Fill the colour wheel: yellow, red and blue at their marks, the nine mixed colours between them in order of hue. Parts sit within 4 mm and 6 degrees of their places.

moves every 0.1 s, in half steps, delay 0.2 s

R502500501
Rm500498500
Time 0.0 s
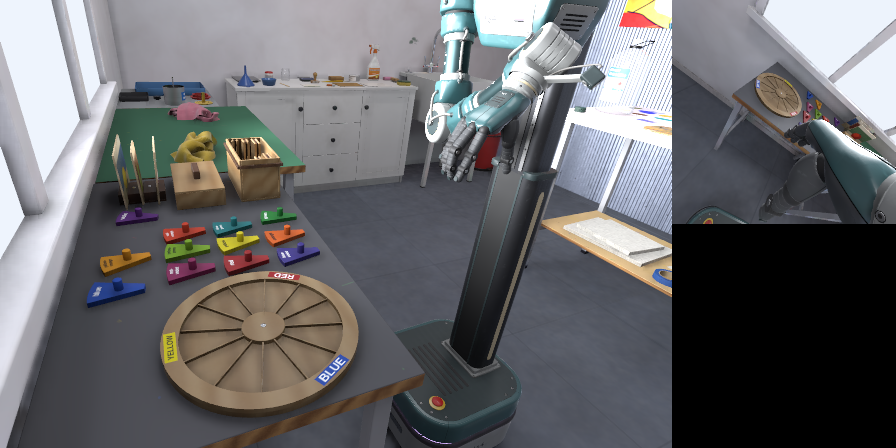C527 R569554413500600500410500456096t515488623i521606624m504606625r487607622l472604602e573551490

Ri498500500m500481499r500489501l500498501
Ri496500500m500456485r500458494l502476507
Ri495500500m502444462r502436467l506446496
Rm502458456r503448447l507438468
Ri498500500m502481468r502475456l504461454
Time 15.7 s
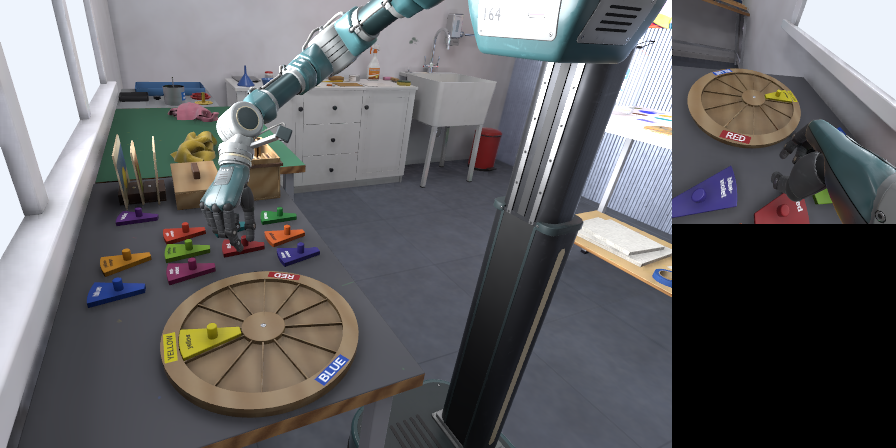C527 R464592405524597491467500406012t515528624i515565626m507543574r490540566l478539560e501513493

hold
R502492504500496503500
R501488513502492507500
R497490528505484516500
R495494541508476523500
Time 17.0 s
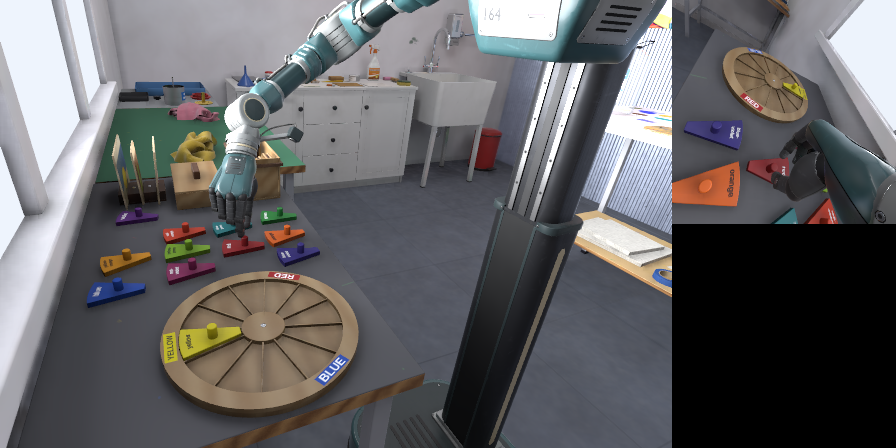C527 R461592418500600500493500400012t515528624i515565626m507543574r490540566l478539560e503506500

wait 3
R504506498
R504516498
R504526498
R502530497t500501501i500496500
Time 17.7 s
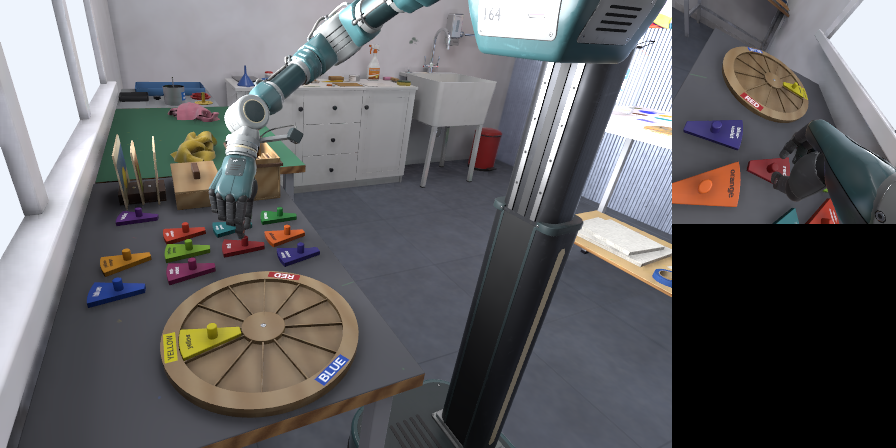C527 R461593418500600500492500400012t515528624i515565626m507543574r490540566l478539560e503507500

R501524498t500504501i500494500
R501516498t500504500i500494500
Rt500506500i501494500
Rt500506500i501494500
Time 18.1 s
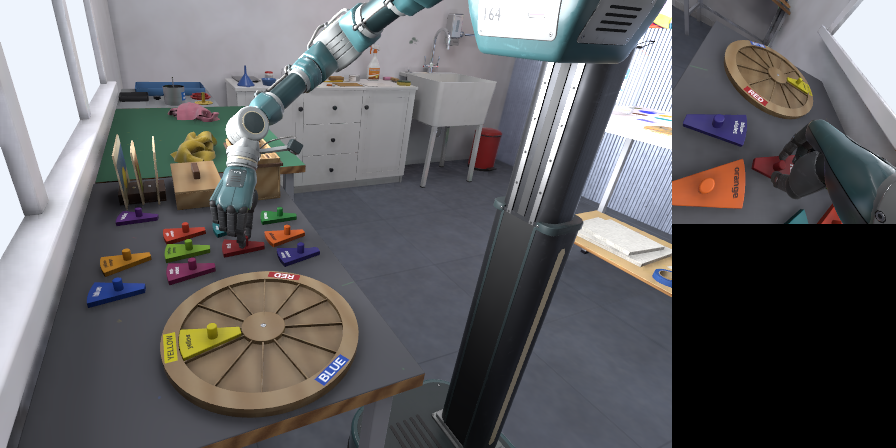C527 R461598418500600500492500400008t515530625i515561626m507543574r490540566l478539560e504510498

R504502501t500501500i501494500
R504500501i501493499
R504490501t501507498i501493498
R504474501t501513496i501490496m500500497r500500497l501501498
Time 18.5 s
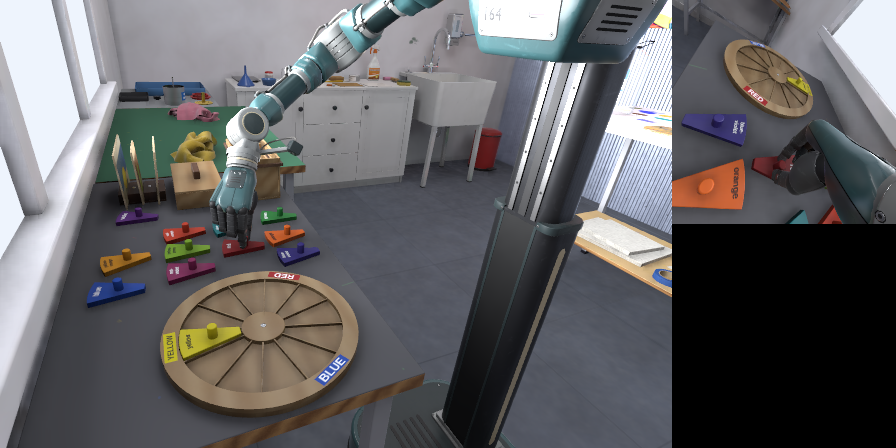C527 R461598418500600500492500400004t515531625i516558627m507543574r490540566l478539560e504511497

R504454495502504501500t501514496
R506442489502512501500i502490496m500500497r500500497l501501497
R513444479500528500500t501512497m500500497r500500497l501500497
R520454470500542500500m500500497r500500497
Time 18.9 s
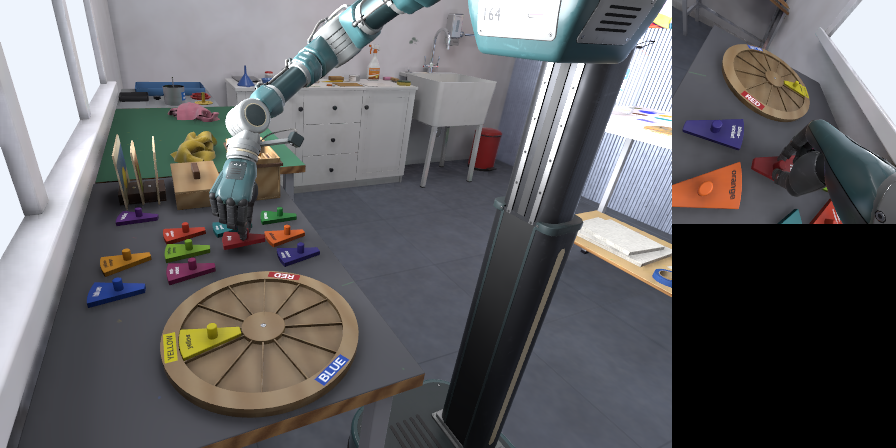C527 R461593417500600500491500400003t515533625i516557626m507543571r490540564l479540558e503508499

R525474459500552500500m500500497r500500497l500500498
R527488453500558500500m500500497r500500497l500500498e529544494
R531498448500566500500e547578480
R531500441500578500500m500500497r500501497l500501498
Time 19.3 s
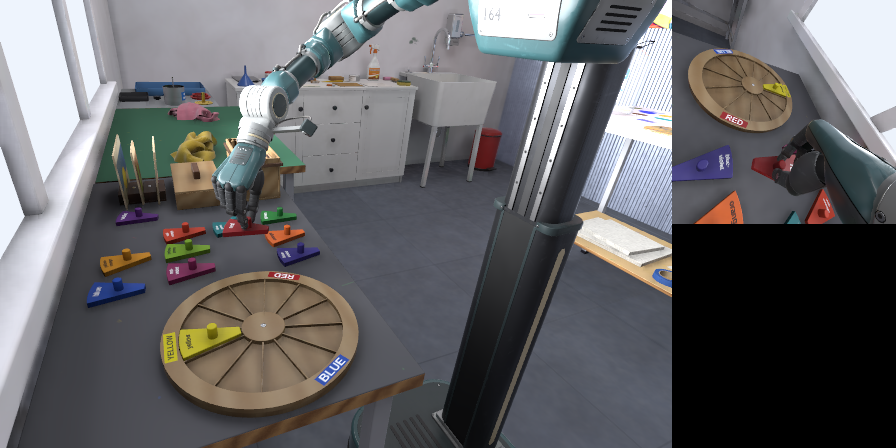C527 R464585411500600501462501407002t515533625i516557626m507544568r490540560l479540555e505505502

R532500437499586502500
R534500433499592502500
R536498435502592501500m500501498r500501499l500501498
R537498433502592501500
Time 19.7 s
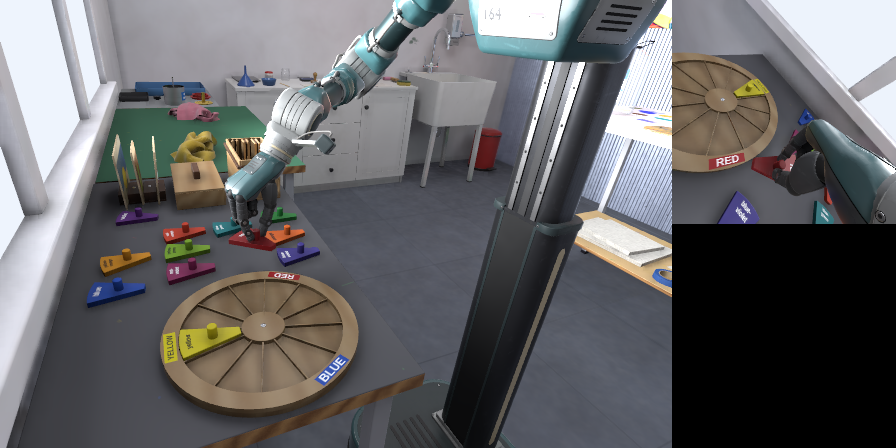C527 R470585400501600500420500439002t515533625i516557626m507544565r490541557l478541552e516524494

R536500435502588501500e559588352
R536502435503584500500r500501499e550564351
R531502441503576500500e540544361
R530506450501564498500e535526382
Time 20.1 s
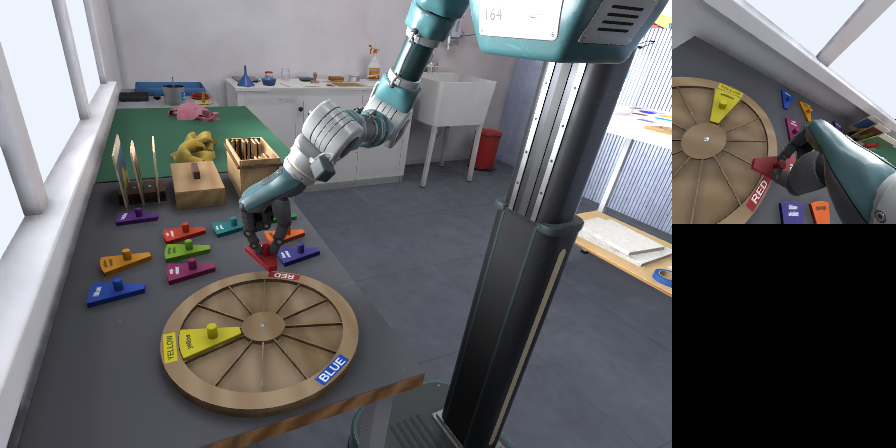C527 R477585387500600499400500498003t515533625i516557626m507545563r490541557l478542551e531547468

R523512462502546501500
R515522476502528501500
R509530487502516501500
R506532495
